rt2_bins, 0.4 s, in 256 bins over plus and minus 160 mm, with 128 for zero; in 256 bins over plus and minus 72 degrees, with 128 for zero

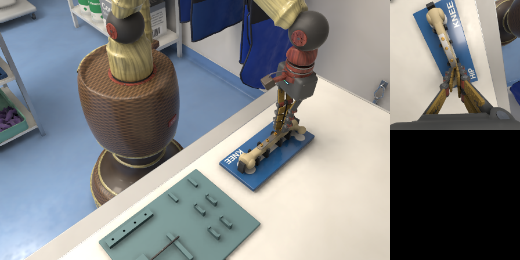R 650 -132 77, 0 0 -100, -81 58 0, 6. Base. Camera 757 -825 730, -34 61 -72, 88 48 0

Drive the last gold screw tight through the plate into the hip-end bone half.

0 129 126 127 128 128 86 254 128 128 128
